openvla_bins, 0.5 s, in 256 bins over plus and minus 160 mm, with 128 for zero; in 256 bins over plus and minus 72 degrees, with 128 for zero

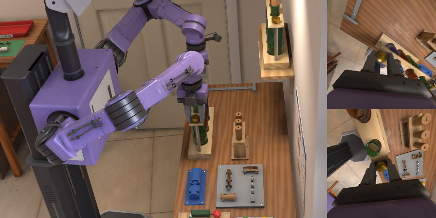R 107 26 1805, 13 79 60, 96 4 -27, 33. L 134 -117 1989, 13 79 59, 30 54 -79, 34. Base. Camera 1288, -13 -79 -60

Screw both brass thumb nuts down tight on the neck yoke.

128 128 128 114 44 65 91 128 128 127 114 44 65 92 128 128 128
